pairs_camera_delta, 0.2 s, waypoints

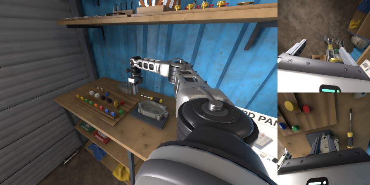R -17 -7 725, 0 85 53, 53 -45 72, 24. L -413 228 -77, 0 85 53, 53 -45 72, 110. Base. Head -58 32. Camera 507, 0 -85 -53

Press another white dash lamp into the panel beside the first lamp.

R: position x=-1 y=+0 z=+1 rotation rx=-0.1 ry=+0.1 rz=-0.1 | L: position x=-1 y=+0 z=+1 rotation rx=-0.1 ry=+0.1 rz=-0.1 | base forward=+48 left=+0 turn_left=+0.0 | head pan=+0.1 tilt=+0.0
